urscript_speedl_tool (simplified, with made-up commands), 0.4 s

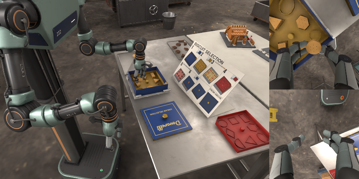R -107 637 427, 0 100 0, 18 0 98, 50, tips 0 -34 145, 12 33 146, -12 33 146. L 4 722 948, -5 100 -7, -52 -9 -85, 36, tips 0 27 145, 12 -27 146, -12 -26 146. Base. Camera 822, -2 65 76, 100 4 0

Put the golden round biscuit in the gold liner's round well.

right: speedl(in_tool([0.000, 0.000, 0.000, 0.00, 0.00, 0.00]), a=5)
right: rq_move(155)
right: set_thumb([0.000, 0.000, 0.000])
right: set_index([0.000, 0.000, 0.000])
right: set_middle([0.000, 0.000, 0.000])
left: speedl(in_tool([0.027, 0.015, 0.105, 0.00, -0.01, -0.03]), a=5)
left: rq_move(211)
left: set_thumb([0.000, 0.000, 0.000])
left: set_index([0.000, 0.000, 0.000])
left: set_middle([0.000, 0.000, 0.000])
set_base([0.000, 0.000, 0.000])
